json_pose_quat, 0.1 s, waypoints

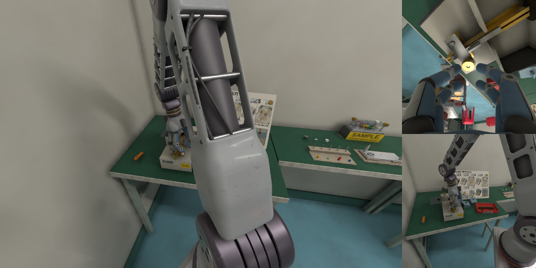R 658 -228 933, -29 1 -96, -3 -100 0, 27, tips 18 -21 146, 18 21 147, -18 21 146, -18 -21 146. Base. Head -50 37. Camera 270 123 1388, 51 -62 -60, -77 -64 0
{"arm": {"position": [0.658, -0.228, 0.933], "rotation": [0.003, -0.989, 0.013, 0.146], "gripper": 0.027, "thumb": [0.018, -0.021, 0.146], "index": [0.018, 0.021, 0.147], "middle": [-0.018, 0.021, 0.146], "ring": [-0.018, -0.021, 0.146]}, "base": [0.000, 0.000, 0.000], "head": [-0.881, 0.642]}

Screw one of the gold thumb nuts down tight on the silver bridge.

{"arm": {"position": [0.661, -0.239, 0.933], "rotation": [-0.048, -0.930, -0.339, 0.138], "index": [0.018, 0.022, 0.147]}, "head": [-0.865, 0.644]}
